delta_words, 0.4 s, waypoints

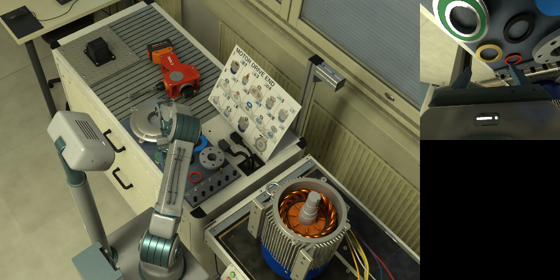R -110 1722 1142, 14 84 -53, 97 0 25, 86. Base. Camera 1798, 1 81 59, 100 -2 0

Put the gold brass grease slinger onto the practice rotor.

R right 2 down 50 near 3 tipaway 0 B500500500
